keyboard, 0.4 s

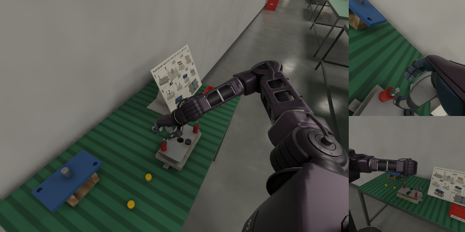R -14 542 449, -1 100 0, -87 -1 48, 40, tips 13 13 105, 20 66 105, 5 66 106, -8 34 56, -18 33 50. Base. Camera 1493, 4 69 72, 100 -5 0

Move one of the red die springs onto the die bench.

> a1 f40 w1
